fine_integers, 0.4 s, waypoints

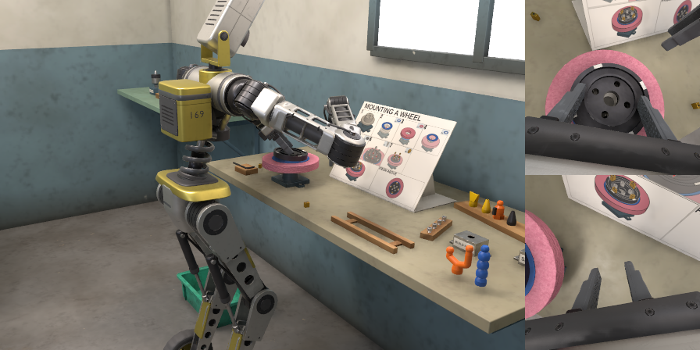R 387 -195 102, 20 18 -96, 60 -80 -2, 36. L 310 -17 125, 56 -37 -74, -55 -83 0, 77. Base. Camera -749 -1562 619, 50 81 -30, 85 -52 0
38698,-19492,10250,-28547,-9546,-3817,3618,31036,-1743,12470,26340,-7925,10087,7732,0,0,0

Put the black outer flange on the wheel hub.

38657,-19487,10297,-28549,-9549,-3827,3618,30923,-1722,11911,26206,-7948,10184,6738,-2,-1,0
